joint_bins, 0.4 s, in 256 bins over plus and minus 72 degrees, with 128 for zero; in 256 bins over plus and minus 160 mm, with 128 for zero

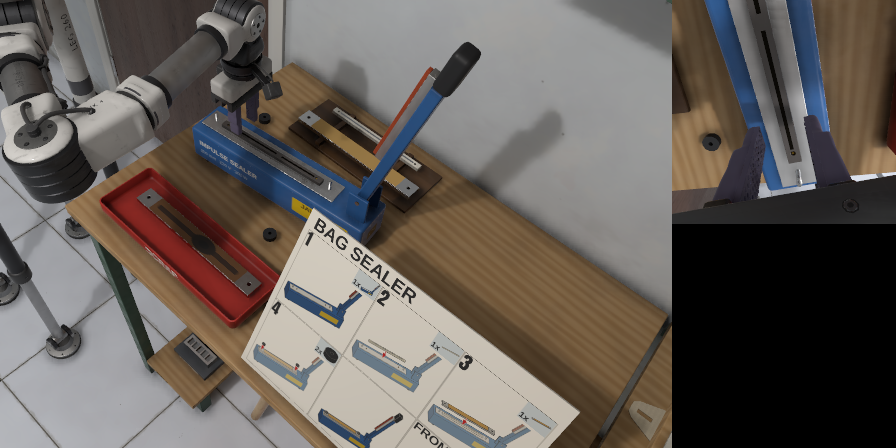R joints 35 95 -82 128 -81 93 -86, 565 182 929, 0 0 -100, -2 -100 0, 34. Torso joints 610. Base. Camera 1092 -437 1725, -26 53 -81, 83 55 9

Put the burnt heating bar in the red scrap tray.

127 127 124 114 124 128 116 80 128 128 128 128
